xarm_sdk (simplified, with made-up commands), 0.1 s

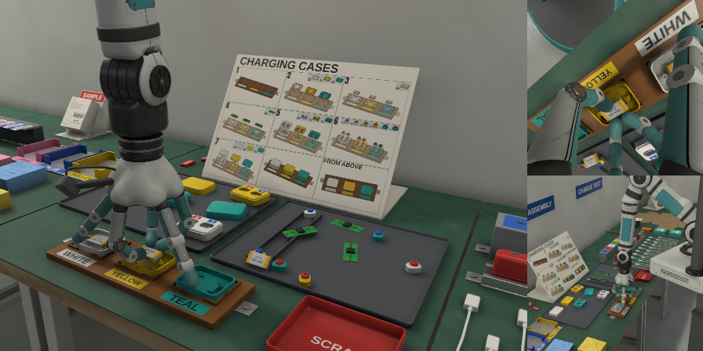R 365 169 30, 0 0 -100, 93 38 0, 19, tips 0 -18 134, 109 -36 133, 10 14 133, -10 14 133, -107 -35 134. Base. Camera 136 -395 370, 57 74 -35, 79 -61 2
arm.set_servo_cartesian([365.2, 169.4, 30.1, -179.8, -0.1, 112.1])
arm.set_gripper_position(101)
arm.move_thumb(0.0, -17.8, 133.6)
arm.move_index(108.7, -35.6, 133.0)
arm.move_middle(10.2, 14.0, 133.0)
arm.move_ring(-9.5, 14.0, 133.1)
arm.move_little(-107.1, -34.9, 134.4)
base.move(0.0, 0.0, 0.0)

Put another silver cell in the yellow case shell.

arm.set_servo_cartesian([364.9, 169.1, 22.0, -179.8, -0.1, 112.1])
arm.set_gripper_position(20)
arm.move_thumb(0.0, -14.8, 131.0)
arm.move_index(108.9, -35.8, 132.9)
arm.move_middle(10.7, 12.2, 132.6)
arm.move_ring(-9.0, 11.7, 131.4)
arm.move_little(-109.0, -35.6, 133.3)
base.move(0.1, 0.1, 0.0)
